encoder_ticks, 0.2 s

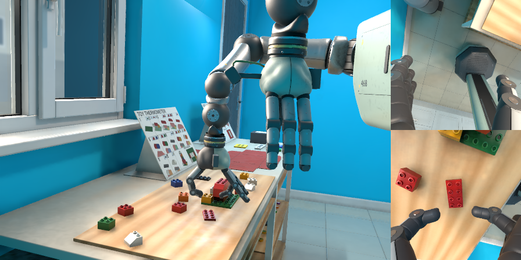R joints 97 22 -119 100 -63 1 -20, 502 -105 66, 1 -1 -100, -99 -12 -1, 45, tips 0 -32 129, 23 103 129, 0 30 130, -23 97 134. L joints 139 58 -126 133 -79 22 -111, 395 292 279, 0 0 -100, 0 -100 0, 126, tips 0 76 145, 23 -74 147, 0 -74 147, -23 -74 147. Torso joints 745. Base. Camera 501 863 373, 6 -99 -12, -100 -6 5
3149,2299,698,3186,1328,2061,1818,45,0,-32,129,23,103,129,0,30,130,-23,97,134,3628,2712,617,3560,1144,2302,783,126,0,76,145,23,-74,147,0,-74,147,-23,-74,147,745,0,0,2048

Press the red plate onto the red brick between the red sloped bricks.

3146,2297,696,3184,1331,2056,1812,45,0,-32,129,23,103,128,0,30,130,-23,102,129,3628,2712,617,3560,1144,2302,783,126,0,76,145,23,-74,147,0,-74,147,-23,-74,147,745,0,0,2048
